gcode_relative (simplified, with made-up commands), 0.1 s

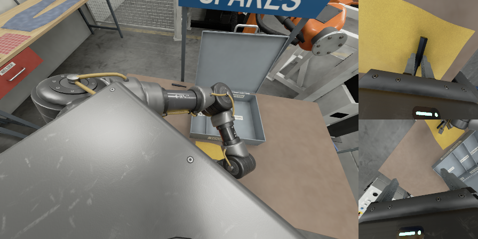R 409 -276 1317, 0 0 -100, 0 100 0, 110. L 249 -51 844, 0 0 -100, -86 -51 0, 16. Base. Head 42 62. Camera 98 43 1560, 35 32 -88, 67 -74 0

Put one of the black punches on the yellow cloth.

T2 G91 G1 X0.0 Y0.0 Z0.0 A0.0 B0.0 C0.0 S10.4
